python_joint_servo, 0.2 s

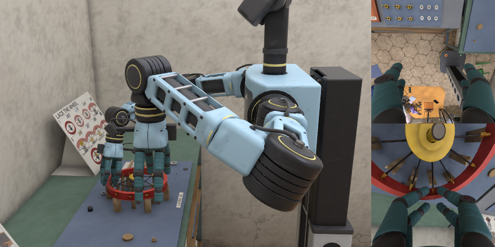R joints 79 36 -92 79 -92 64 106, 572 -136 103, 14 25 -96, -44 88 16, 13, tips 19 -14 131, 19 15 131, -19 15 131, -19 -14 131. L joints 98 88 -71 127 -72 111 -47, 331 341 334, 0 0 -100, 0 -100 0, 112, tips 19 66 131, 19 -66 131, -19 -66 131, -19 66 131. Torso joints 754. Base. Camera 202 1058 683, 8 -95 -30, -100 -8 -2
right.servo_j([1.372, 0.630, -1.609, 1.371, -1.607, 1.114, 1.853])
right.gripper.move(0.013)
right.move_thumb(0.019, -0.014, 0.131)
right.move_index(0.019, 0.015, 0.131)
right.move_middle(-0.019, 0.015, 0.131)
right.move_ring(-0.019, -0.014, 0.131)
left.servo_j([1.716, 1.539, -1.238, 2.223, -1.263, 1.943, -0.828])
left.gripper.move(0.112)
left.move_thumb(0.019, 0.066, 0.131)
left.move_index(0.019, -0.066, 0.131)
left.move_middle(-0.019, -0.066, 0.131)
left.move_ring(-0.019, 0.066, 0.131)
torso.move(0.754)
base.move(0.000, 0.000, 0.000)

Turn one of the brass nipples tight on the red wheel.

right.servo_j([1.375, 0.621, -1.621, 1.376, -1.634, 1.111, 1.865])
